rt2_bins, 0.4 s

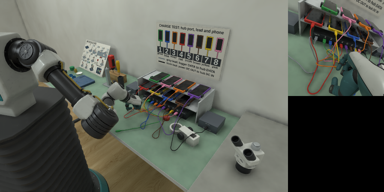R 331 -423 822, 16 14 -98, 66 -75 0, 10, tips 17 29 106, 18 65 108, 7 44 74, -10 40 66, -22 39 59. Base. Camera -476 -722 1442, 82 23 -52, 25 -97 -4

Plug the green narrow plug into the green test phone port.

0 127 128 128 128 128 128 227 128 128 128 128 128 128 128 128 128 128 128 128 128 128 128 114 83 104
